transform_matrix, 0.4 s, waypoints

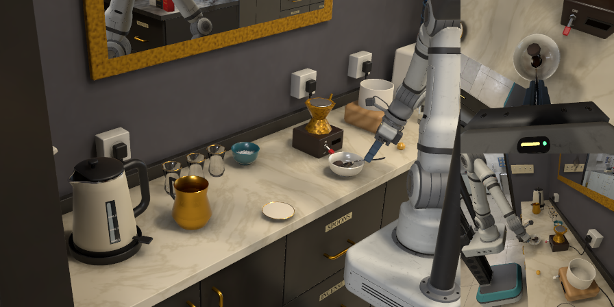R 371 -169 64, 29 34 -89, 51 -85 -15, 6. Camera -610 1261 912, 67 -60 -45, -66 -75 0
matrix: 0.809 0.510 0.292 0.371 0.412 -0.846 0.338 -0.169 0.420 -0.154 -0.895 0.064; gripper: 0.006

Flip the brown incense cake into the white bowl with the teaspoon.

matrix: 0.878 0.475 0.059 0.375 0.457 -0.868 0.193 -0.166 0.143 -0.143 -0.979 0.075; gripper: 0.000
